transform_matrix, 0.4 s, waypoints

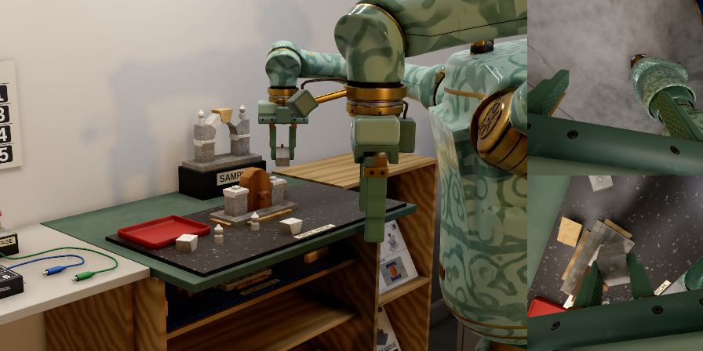R 466 -360 135, 1 -1 -100, -99 -10 -1, 29. L 320 440 229, 0 0 -100, 0 -100 0, 110. Base. Camera 378 1256 468, 8 -97 -23, -100 -8 0
right matrix: 0.102 -0.995 0.008 0.466 -0.995 -0.102 -0.006 -0.360 0.007 -0.007 -1.000 0.135; gripper: 0.029
left matrix: 1.000 0.000 -0.001 0.320 0.000 -1.000 0.000 0.440 -0.001 0.000 -1.000 0.229; gripper: 0.110
base: 0.000 0.000 0.000

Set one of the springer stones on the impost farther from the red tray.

right matrix: -0.385 -0.923 0.002 0.477 -0.923 0.385 -0.008 -0.351 0.007 -0.005 -1.000 0.133; gripper: 0.022
left matrix: 1.000 0.000 0.000 0.320 0.000 -1.000 0.000 0.440 0.000 0.000 -1.000 0.229
